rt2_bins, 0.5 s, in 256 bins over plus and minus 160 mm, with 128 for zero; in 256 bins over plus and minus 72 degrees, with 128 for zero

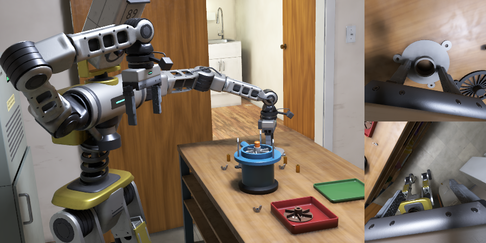R 296 -171 1224, 0 0 -100, 0 -100 0, 110. L 370 657 887, 0 0 -100, 16 -99 0, 66. Base. Camera 910 -1142 1497, -45 86 -25, 89 45 -6

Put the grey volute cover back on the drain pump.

0 128 128 128 128 128 128 0 128 128 123 128 128 128 165 128 128 128
